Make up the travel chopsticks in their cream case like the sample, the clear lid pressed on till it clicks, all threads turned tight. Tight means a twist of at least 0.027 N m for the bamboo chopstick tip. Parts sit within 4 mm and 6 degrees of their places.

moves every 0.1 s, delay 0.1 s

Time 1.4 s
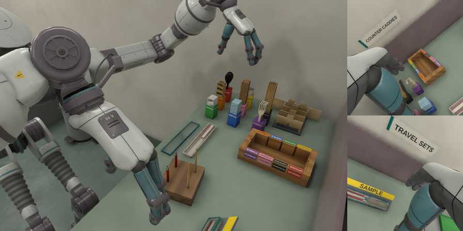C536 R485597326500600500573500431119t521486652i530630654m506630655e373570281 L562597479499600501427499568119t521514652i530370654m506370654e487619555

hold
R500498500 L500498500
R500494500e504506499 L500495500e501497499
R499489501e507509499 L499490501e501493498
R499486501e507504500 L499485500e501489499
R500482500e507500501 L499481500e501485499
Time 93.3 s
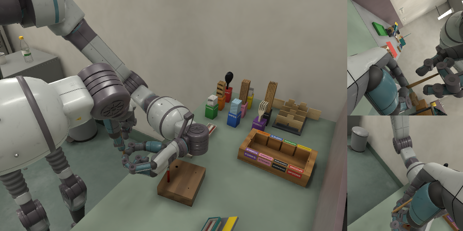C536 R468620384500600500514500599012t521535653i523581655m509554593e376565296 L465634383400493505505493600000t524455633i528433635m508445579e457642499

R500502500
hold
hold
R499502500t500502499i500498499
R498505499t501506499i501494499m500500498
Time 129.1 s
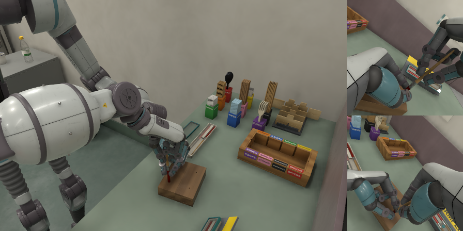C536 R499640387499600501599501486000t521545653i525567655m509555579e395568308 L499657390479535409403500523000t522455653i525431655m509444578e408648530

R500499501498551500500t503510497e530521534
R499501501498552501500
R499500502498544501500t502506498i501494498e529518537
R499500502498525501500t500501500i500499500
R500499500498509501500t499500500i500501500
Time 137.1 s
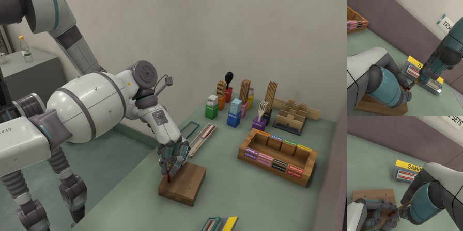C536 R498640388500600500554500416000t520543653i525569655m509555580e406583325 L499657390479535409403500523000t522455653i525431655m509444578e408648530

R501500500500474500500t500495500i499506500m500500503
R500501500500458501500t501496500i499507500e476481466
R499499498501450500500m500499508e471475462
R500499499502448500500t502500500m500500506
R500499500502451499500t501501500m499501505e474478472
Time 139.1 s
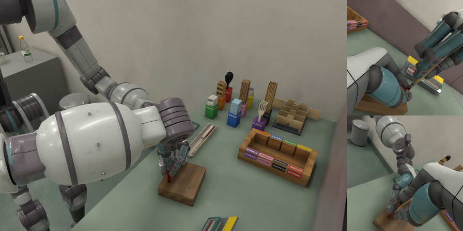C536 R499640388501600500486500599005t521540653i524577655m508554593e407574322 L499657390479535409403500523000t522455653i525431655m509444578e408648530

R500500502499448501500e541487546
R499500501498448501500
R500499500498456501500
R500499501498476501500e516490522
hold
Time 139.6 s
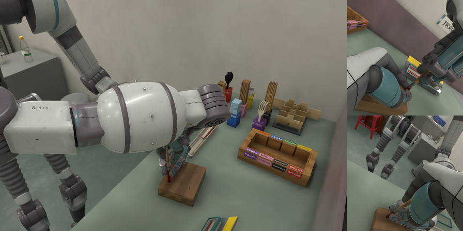C536 R499640389500600502415499553005t521540653i524577655m508554593e423569341 L499657390479535409403500523000t522455653i525431655m509444578e408648530

R499500498498499500500
hold
hold
R499500500499501500500t500502500i500497500
R498500500t500505500i500495500
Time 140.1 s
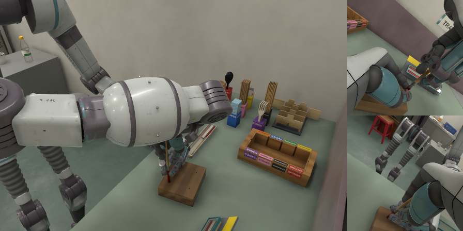C536 R499640389500600500414500551005t521540653i524576655m508554593e423568341 L499657390479535409403500523000t522455653i525431655m509444578e408648530

R498500500500502500500i500495500
Rt500504500i501494500 Lt502489497i502513495
R500500500500501500500t500499500i501494500
R500500500500501500500i501494500
R501500500500502500500t500503499i500498499
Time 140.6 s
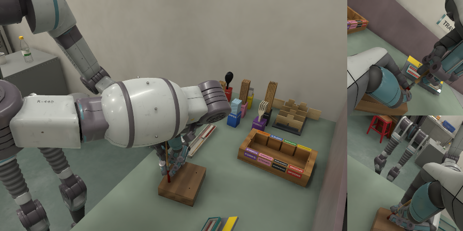C536 R498640388500600500415500553000t521543653i525569656m508554593e423568340 L499657390479535409403500523000t522455653i525431655m509444578e408648530

R501501500500504500500t501509498i501495497m500500497
R502500499500509500500t501513497i501492496m500499496
R502500498500516500500i502491497
R501500499501530500500t502509498i502490497m501500496e482507477
R500500499501543500500t502508497i502489496m501500496
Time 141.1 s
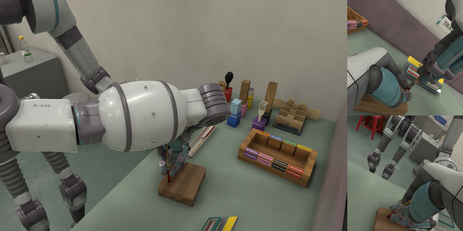C536 R499640388500600499428501569000t520546653i525569655m508553589e419571335 L499657390479535409403500523000t522455653i524431655m509444578e408648530

R500499498501549500500t502509497i501488496m500500496e464511457
R500500498501551499500t503510497m500500496
R500499498501549499500m500500496e459505458
R500499499502547499500m500500496
R500499499502543499500e469487468
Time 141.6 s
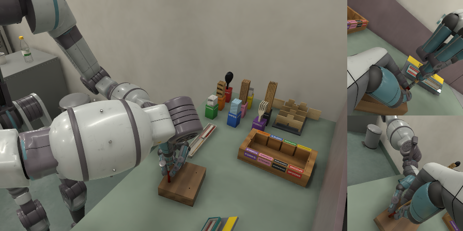C536 R499640388499600498509502600000t520545653i525568655m509554583e400574314 L499657390479535409403500523000t522454653i524431655m509444578e409648530

R500500499501537499500i502490496m500501497
R500499499501534498500
R499500500501532499500e487477484
R499499499501530499500e494470488
R500499500500528499500
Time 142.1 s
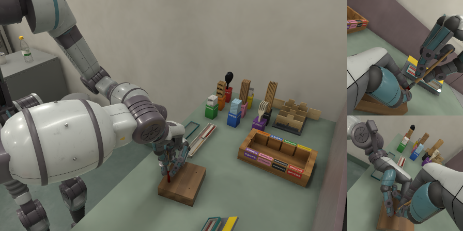C536 R499640388499600500570501572000t520545653i525568655m509555579e392561304 L499657390479535409403500523000t522454653i524431655m509444578e409648530

R499501500500528500500t504511497m500501499
R499500499500530500500
R499499499500531499500
R499500500499532499500
R500500501499538500500e507522511
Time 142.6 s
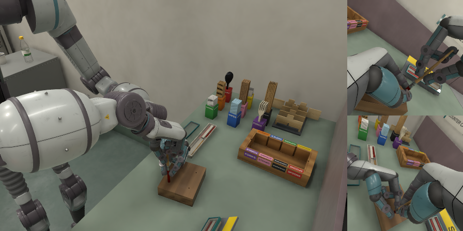C536 R499640387500600501597500524000t520546653i525568655m509556578e391565304 L499657390479535409403500523000t522455653i524431655m509444578e408648530

R500500501499544500500
R500500501499547500500e522522524
R499501501499549501500
R500500501499551501500e532521537
R499500501498550501500t504509497i501491497
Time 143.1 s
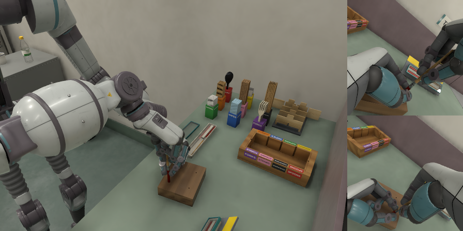C536 R499640387500600502582501443000t521546653i525568655m509556578e401578317 L499657390479535409403500523000t522455653i524431655m509444578e408648530

R499500501498535501500t501504499i500496499
R499501502498516501500t500499500i500501500
R499500500498503501500
R499500500499498501500i500501500
R499500500500494501500t500499500e499493495
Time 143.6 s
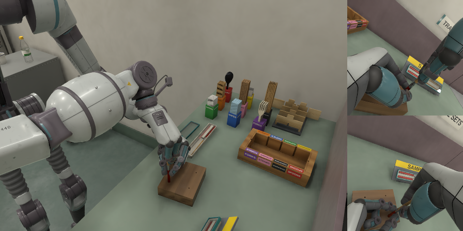C536 R499640387501600500552500415000t520544653i525569655m509556578e407582325 L499657390479535409403500523000t522455653i524431655m509444578e408648530

R500501500500488501500t500498500i500502500
R501500500500474500500t500495500i499506500m500500502
R500500500500459500500t501496500i499506500m500499506e476480468
R499499498500451500500t501498500m500497507
R500498498501449499500m500499508e470476466
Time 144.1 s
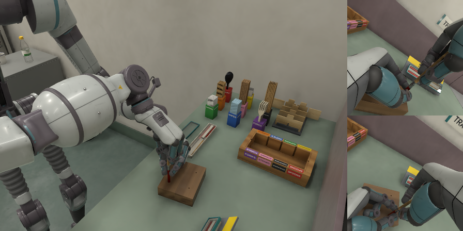C536 R499640388499600499586500448005t521540653i524575655m509555582e399573313 L499657390479535409403500523000t522455653i524431655m509444578e409648530

R500501500502452500500
R501499500502456500500m500501505e482478479
R501500501502460500500
R501499500502466500500m500500503e496474491
R500499500502470500500m500500503e502470496
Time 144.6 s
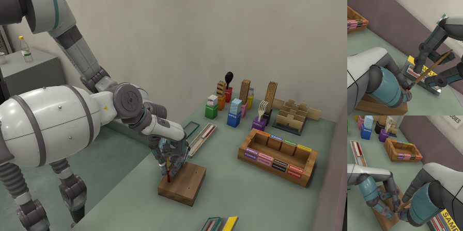C536 R499641388499600498596501528005t521540653i524576655m509554590e392561304 L499657390479535409403500523000t522455653i524431655m509444578e408648530

R501498499502472500500
R501499499501473500500
R501500500501473500500
R501500501501473500500
R501500501501473501500e502533508
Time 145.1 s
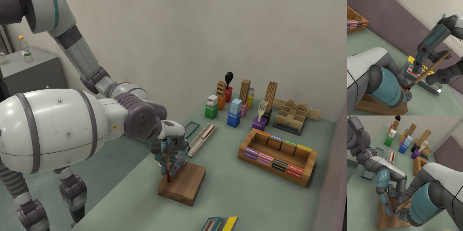C536 R499640388500600499569500573005t521540653i524576655m509554593e394557305 L499657390479535409403500523000t522455653i524431655m509444578e408648530

R501499501501469501500e504548514
R500501501500464501500
R500501500500460500500
R501499501499455500500
R500501502499451501500
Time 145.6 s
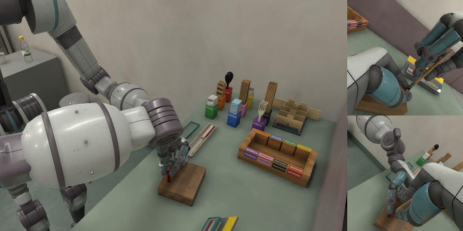C536 R499640388501600500510500600005t521540653i524576655m509554593e402573316 L499657390479535409403500523000t522455653i524431655m509444578e408648530

R500500502499449501500e542493544
R500500501498449501500
R500500501498449501500e539485546
R499501501498455501500
R499500500498474501500
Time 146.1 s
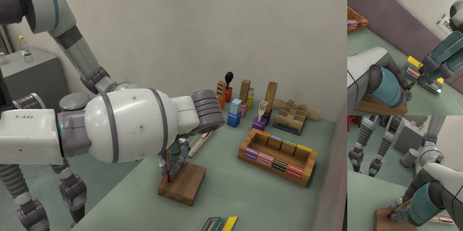C536 R499641388501600502425499567005t521540653i524576655m509554593e421569338 L499657390479535409403500523000t522455653i524431655m509444578e408648530

hold
R499500499498499501500
hold
Rt500502500i500498500
R500500502t500505500i500495500
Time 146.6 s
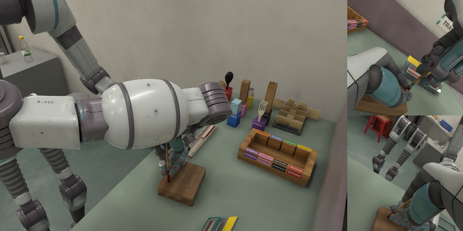C536 R499640388500600500416500555005t521540653i524576655m509554593e423568340 L499657390479535409403500523000t522455653i524431655m509444578e408648530

R500500502500501500500
R499500501500502500500t500504500i500495500
Rt500499500i501495500
R500500500500501500500t500499500i501495500
R501500500500502500500t500501500
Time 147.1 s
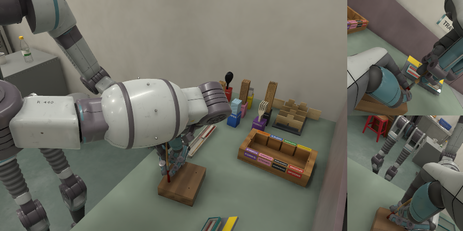C536 R498640389500600500418500557000t521543653i524569655m509554593e423569340 L499657390479535409403500523000t522455653i525431655m509444578e408648530

R501500500500503500500t501506498i501496498m500500499
R500500499500504500500t501510497i501493497m500499496
R500500499500509500500t501512496i501491496
R501500499500518500500t501510497m500500496e489502485 L500500500
R501500498500533500500m500500496
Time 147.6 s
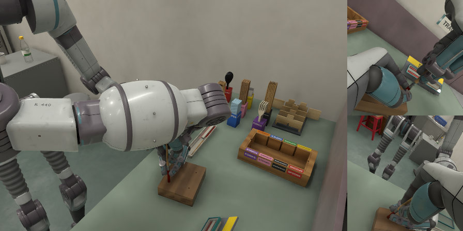C536 R499640389500600500425500566000t521545653i525567655m509553589e420570336 L499657390479535409403500523000t522455653i525431655m509444578e408648530

R501500498500545499500t502510497i502490496m500500496e468509461
R500500498501550499500m500500496
R499499498502550499500m500500496e459506457
R499500499502548499500t503511497m500500496
R500498499501545499500e466493465
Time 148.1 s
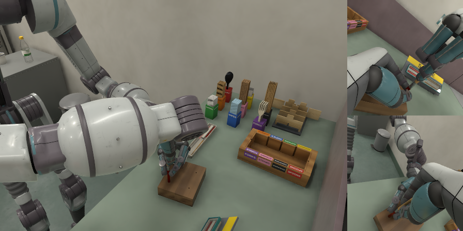C536 R499641388499600499499501600000t520545652i525567654m509554583e402572316 L499657390478535409403500523000t522455653i525431655m509444578e409648530

R500499500501540499500i501490497m500501497e474483470
R500499499502535499500
R500499499502533499500e484480482
R499499500501531499500m500501499e491473487
R499499500500528499500e495471491
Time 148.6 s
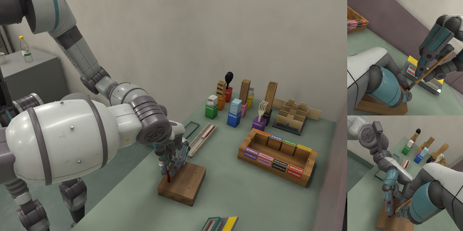C536 R499640388499600500564501577000t520546653i525568655m509555580e393561305 L499657390479535409403500523000t522455653i525432655m509444578e409648530

R499501501500527499500
R499500500500527499500
R499501500500529500500
R499500499500531500500
R499500500499532500500
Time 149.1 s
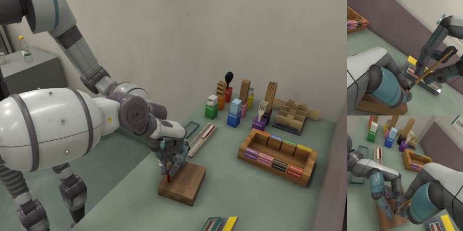C536 R499640388499600501594501534000t520546652i525568655m509555579e391560304 L499657390479535409403500523000t522455653i525432655m509444578e408648530

R499500500499538500500e507521510
R500500501499545500500
R500501501499548500500e523522525
R500500501498550500500
R500500501498551500500t505510497e532521537
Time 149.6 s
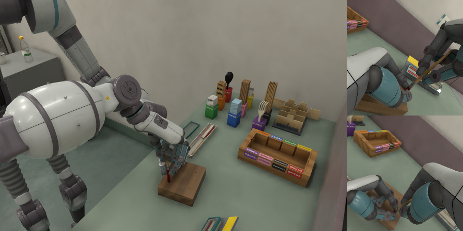C536 R499640387500600502591501458000t520546653i525568655m509555579e399573313 L499657390479535409403500523000t522455653i525432655m509444578e409648530

R499500502498548500500t503508498i501492497
R499500501498532501500t501503499i500497499
R500500501498514501500t499500500i500501500 Lt501488496i502512496
Rt500499500
R500500500499498500500i500501500
